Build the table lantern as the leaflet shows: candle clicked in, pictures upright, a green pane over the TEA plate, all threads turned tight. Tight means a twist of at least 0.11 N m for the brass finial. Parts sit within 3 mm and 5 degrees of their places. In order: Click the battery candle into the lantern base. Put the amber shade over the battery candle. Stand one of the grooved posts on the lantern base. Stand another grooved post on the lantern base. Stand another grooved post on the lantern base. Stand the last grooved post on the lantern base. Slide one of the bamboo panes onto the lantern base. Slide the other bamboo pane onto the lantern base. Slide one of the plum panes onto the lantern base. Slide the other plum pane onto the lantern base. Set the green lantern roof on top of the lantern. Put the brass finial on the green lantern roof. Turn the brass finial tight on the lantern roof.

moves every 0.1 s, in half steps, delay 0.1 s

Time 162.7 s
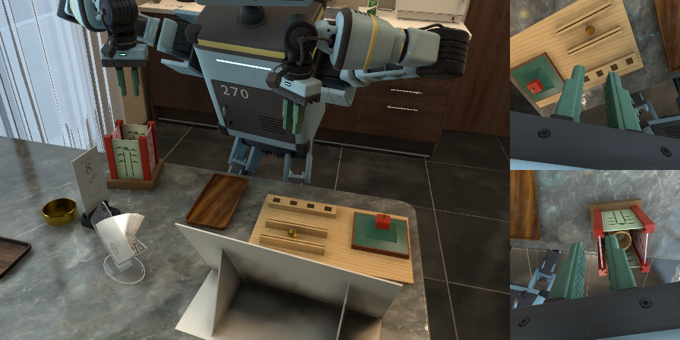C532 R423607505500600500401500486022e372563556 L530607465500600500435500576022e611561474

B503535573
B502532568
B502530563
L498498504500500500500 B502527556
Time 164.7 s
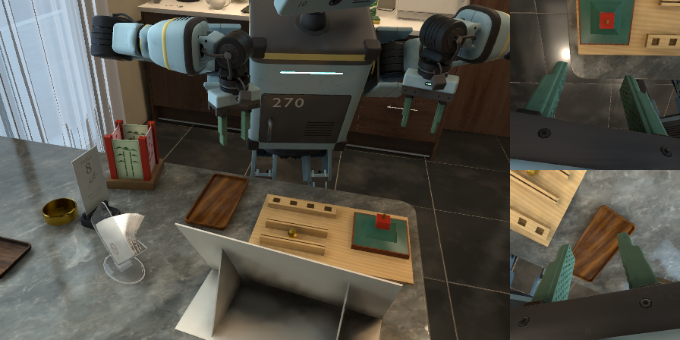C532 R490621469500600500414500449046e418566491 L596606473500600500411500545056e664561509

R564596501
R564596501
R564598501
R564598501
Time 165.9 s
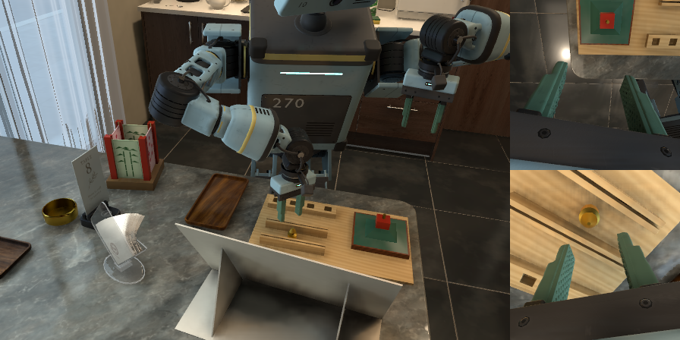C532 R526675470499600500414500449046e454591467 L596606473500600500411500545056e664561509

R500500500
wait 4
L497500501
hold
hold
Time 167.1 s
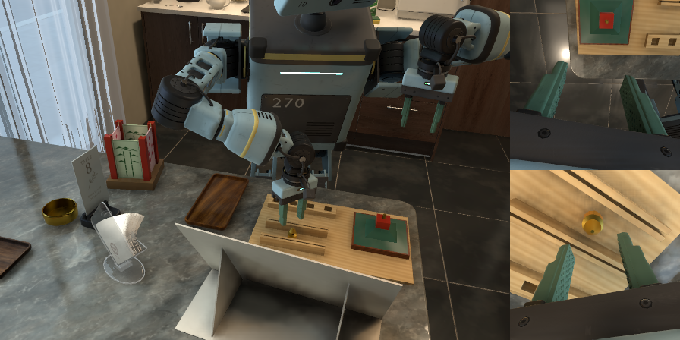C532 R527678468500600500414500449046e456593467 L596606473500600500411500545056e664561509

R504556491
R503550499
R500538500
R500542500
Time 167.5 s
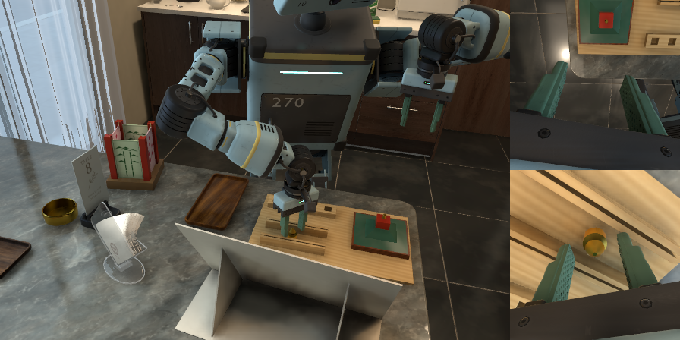C532 R528684467500600500414500449046e457598467 L595606474500600500411500545056e664561509

R500542500500498500500
hold
L501500494
R500540500
R500532500e509510500
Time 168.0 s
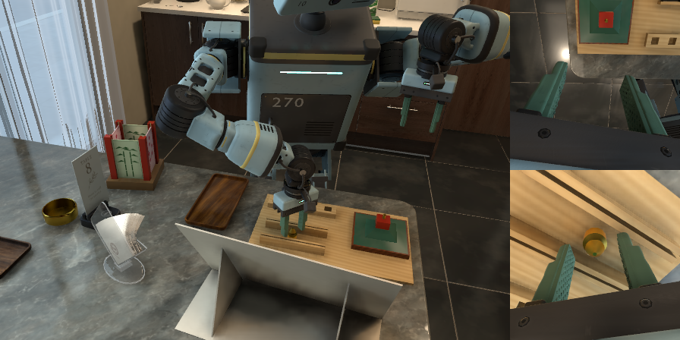C532 R528684467500600500414500449046e457598467 L595606473500600500411500545056e664561509

R501522498
R501512498
R501506498
R501504498
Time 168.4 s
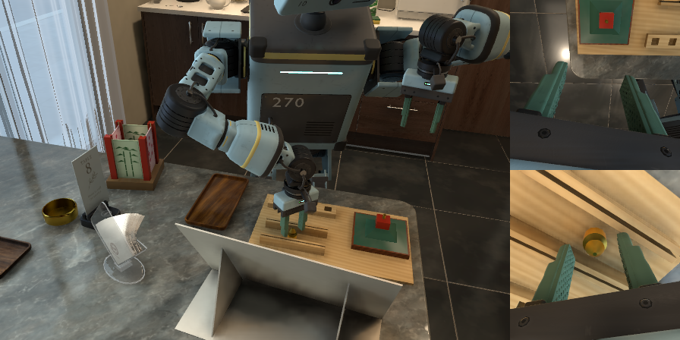C532 R528684467500600500414500449046e457597467 L596607473500600500411500545056e664561509

hold
hold
hold
R497496505
R492488512
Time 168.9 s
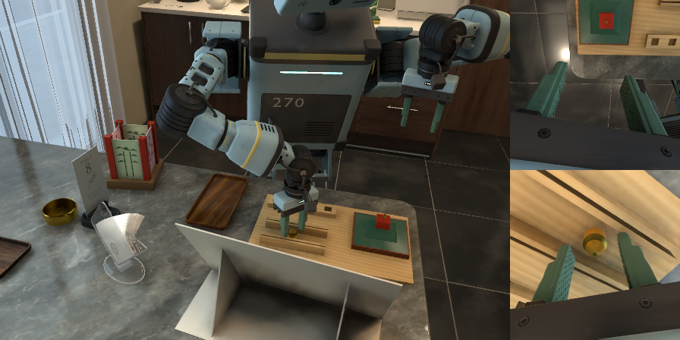C532 R528684467500600500414500448046e457597467 L596606473500600500411500545056e664561509

R490484515
R491484514
hold
R499498502
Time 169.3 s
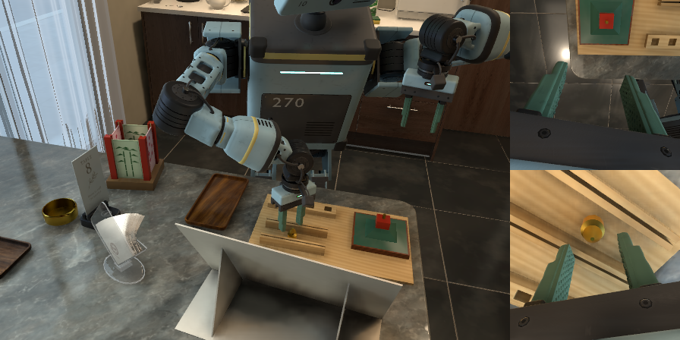C532 R526681470500600499415500448046e454595467 L596606473500600500411500545056e664561509

hold
hold
R504510495
R508520488501502503500
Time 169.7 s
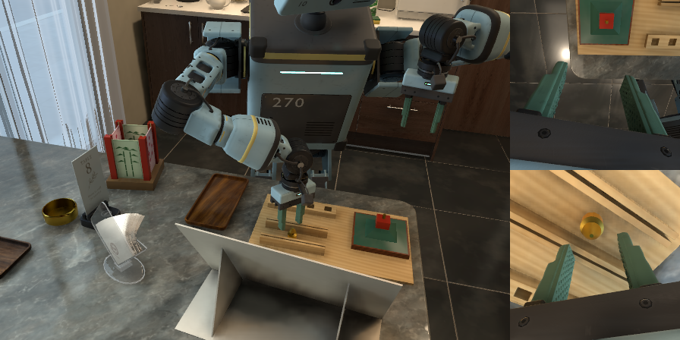C532 R526681469500600499415500448046e455595467 L596606473500600500411500545056e664561509

R509528486
R507530490
R505532494
R503540493
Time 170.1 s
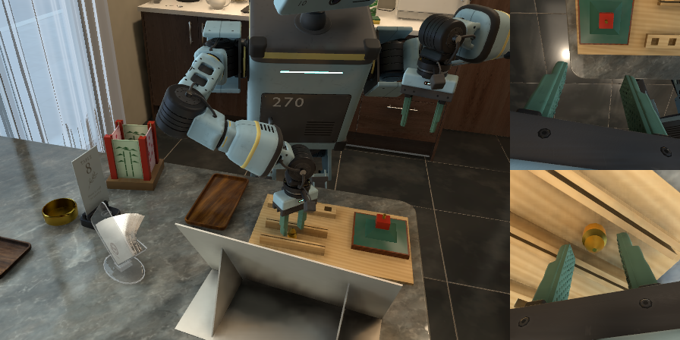C532 R527684468500600501414501448045e457598467 L595606473500600500411500545056e663561509

R503542495
hold
R502502496500500500500
hold
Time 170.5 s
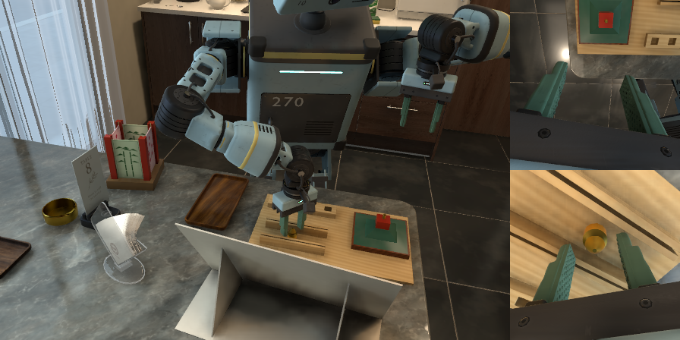C532 R527684468502600504415503448046e455598467 L595607473500600500411500545056e664561509

hold
hold
hold
R499504493495502502500
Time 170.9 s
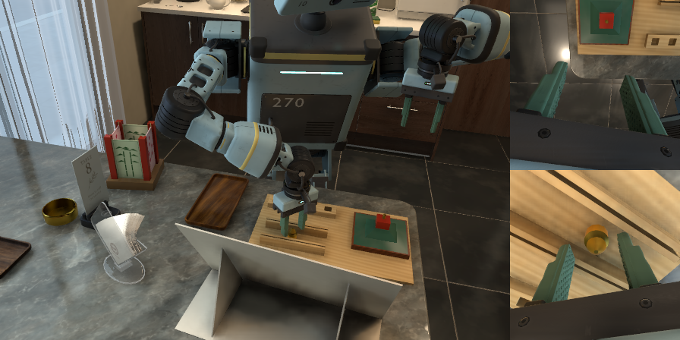C532 R528684468501600503415502448046e456598467 L596606473500600500411500545056e664561509

R500506491492502503500
R500506491492502503500
hold
hold
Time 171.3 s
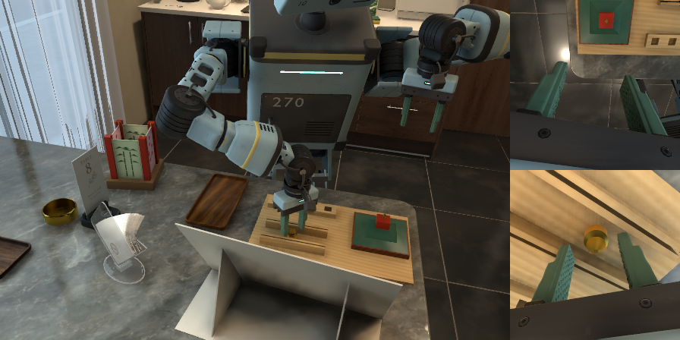C532 R528684468500600500414500449046e456598467 L596606473500600500411500545056e664561509

R495488497
R491470505
R492458512
R491462514e493470501
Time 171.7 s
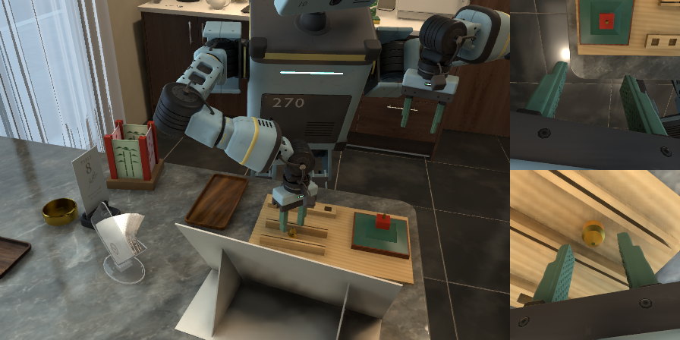C532 R526679469500600499414499449046e454595467 L596606472500600500411500545056e664561509

R494476508
R498492504
hold
hold
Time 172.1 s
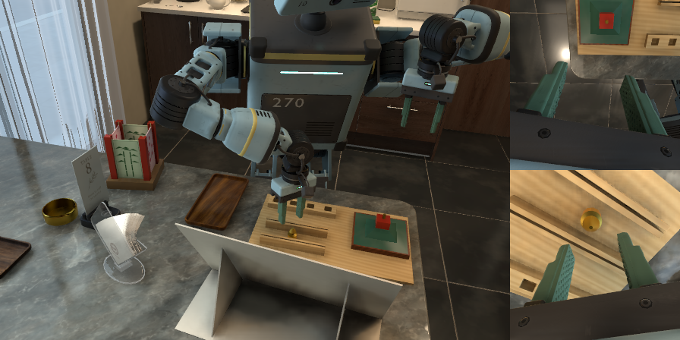C532 R526676470500600498414499449046e454592467 L596606473500600500411500545056e664561509

R506514492502500501500
R510530483
R510546485502500501500
R506554492
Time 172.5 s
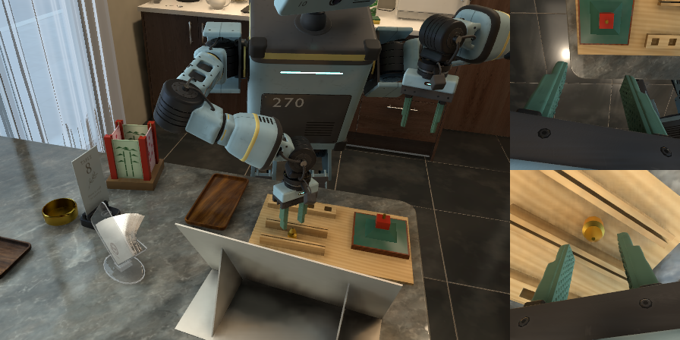C532 R527680467499600499414499449046e455594467 L596606473500600500411500545056e664561509

R502550496
R500500500
hold
hold
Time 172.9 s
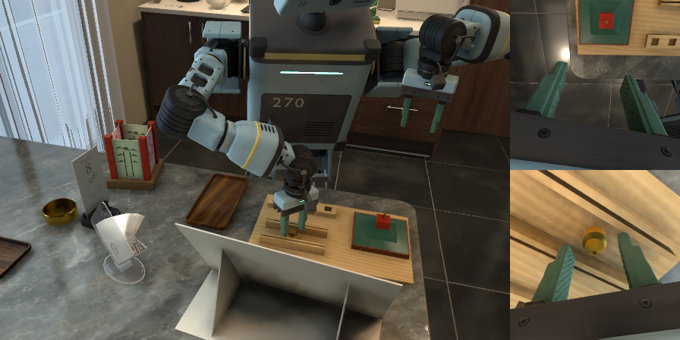C532 R528684467499600500414499449046e457598467 L596606473500600500411500545056e664561509

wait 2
R501492498
R501482498
R501480498
R500484500
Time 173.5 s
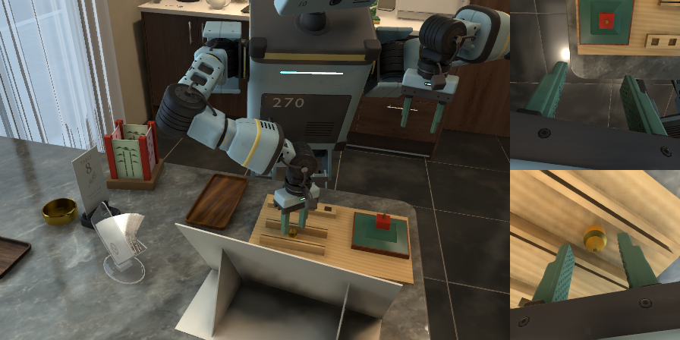C532 R528681467499600500414499449046e456596467 L596606473500600500411500545056e664561509

R500490500
hold
hold
hold
R495492506
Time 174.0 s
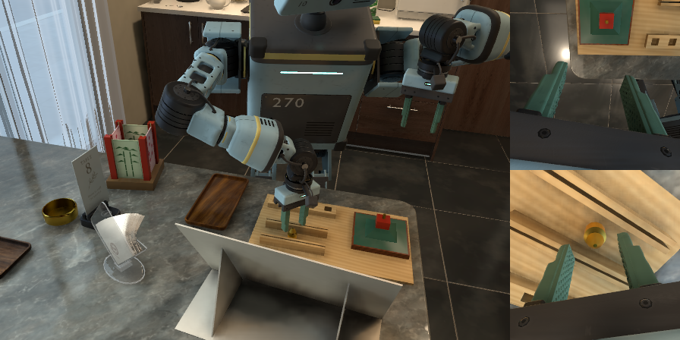C532 R528680467499600500414499449046e456595467 L596606473500600500411500545056e664561509

R491482514
R491480514
R492484512
R496490509
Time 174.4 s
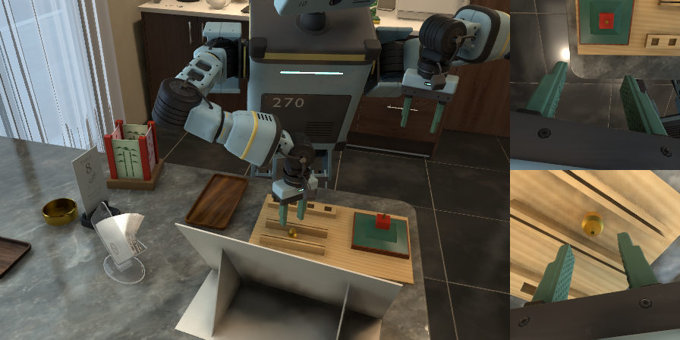C532 R526676470499600500414499449046e454593467 L596606473500600500411500545056e664561509

hold
R500500500
hold
R501502498
R505514489501500498500
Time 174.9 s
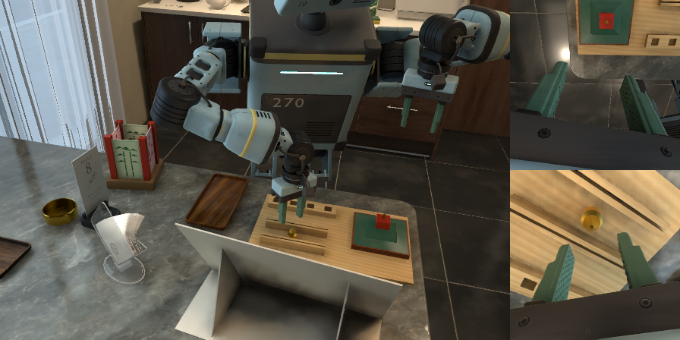C532 R526676470499600500414499449046e454593467 L596606473500600500411500545056e664561509

R510528483
R510546485
R506556492e514530498
R502548496498500499500e509524500
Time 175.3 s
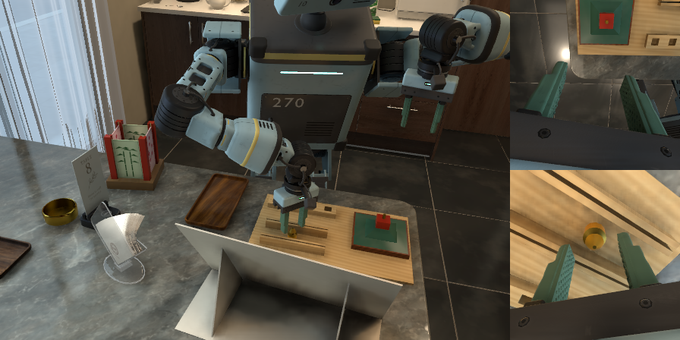C532 R528684467500600501414500449046e456598467 L596607473500600500411500545056e664561509

R500500500500500500500
hold
hold
hold
hold
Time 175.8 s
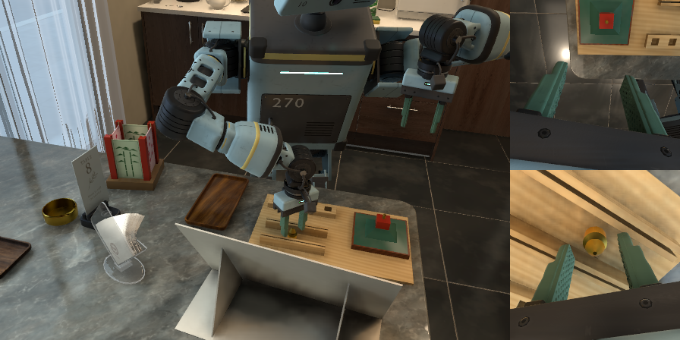C532 R528684467500600501414500449046e456598467 L596606473500600500411500545056e664561509

R501492498498500499500
R501482498
R501478498
R500482500
R500490500498500499500
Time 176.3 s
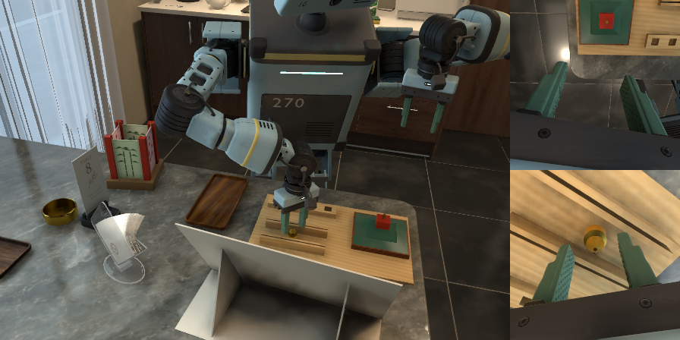C532 R528680467500600500414500449046e456596467 L596606473500600500411500545056e664561509

hold
hold
R495492506
R492482512
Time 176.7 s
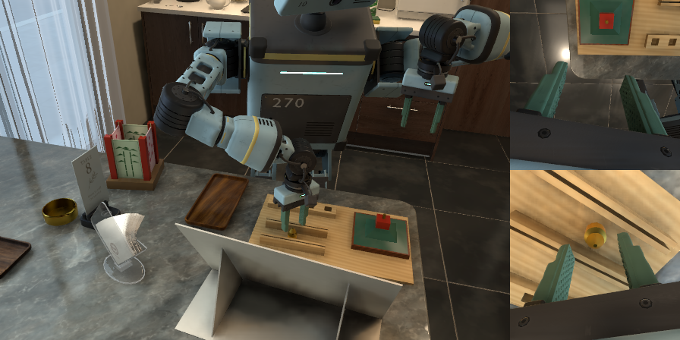C532 R528679467501600499414500449046e455596467 L596606473500600500411500545056e664561509

R491480514
R491484514
hold
R498498504
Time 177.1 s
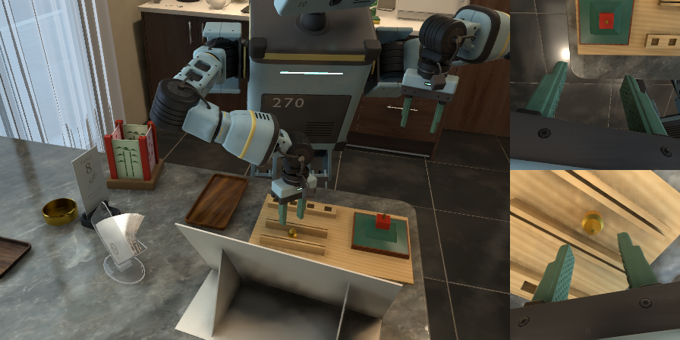C532 R526676470501600499414500449046e453594468 L596606473500600500411500545056e664561509

hold
R500500500
R501502498
R505514489501498503500
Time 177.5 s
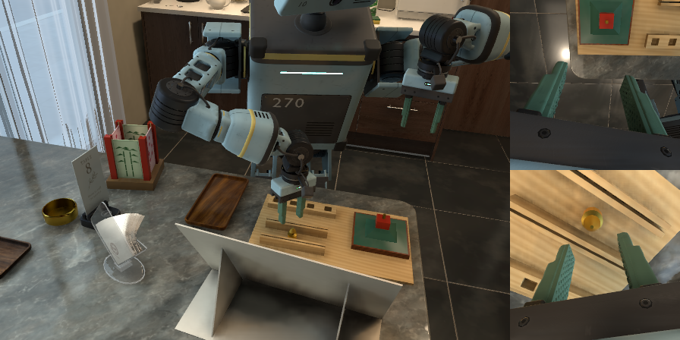C532 R526676470501600499414500449046e453594468 L596606473500600500411500545056e664561509

R510528483
R510544485
R506554492e516528499
R502548496
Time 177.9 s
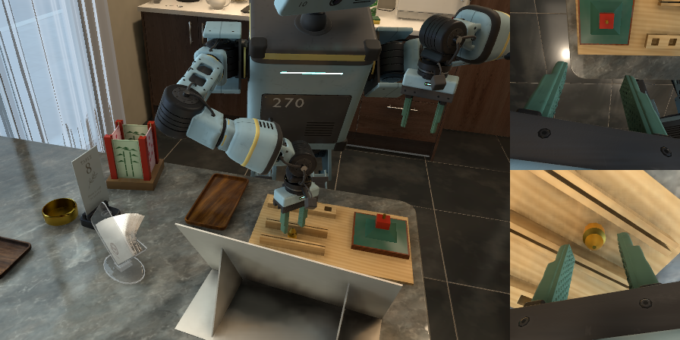C532 R528684467499600500414499448045e457599467 L596606473500600500411500545056e664561509

R499538497500500500500
R498542499
hold
R500502496500500500500
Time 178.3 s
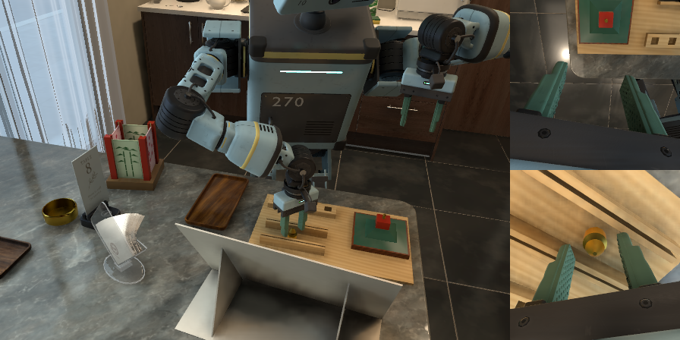C532 R528684467500600500415500448045e456599467 L595606473500600500411500545056e664561509

hold
L501498498
hold
hold
